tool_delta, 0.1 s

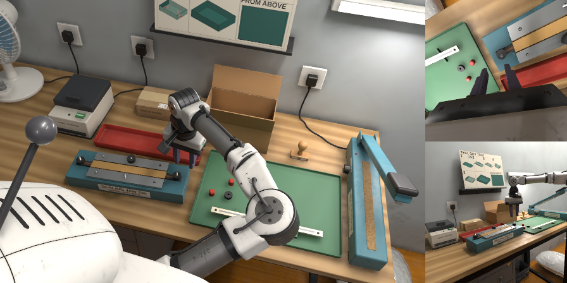R -41 820 664, 0 100 -1, -93 0 38, 36. Base. Camera 945, 4 74 67, 100 -5 0

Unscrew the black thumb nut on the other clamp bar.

R505548495499500556500 B500500500
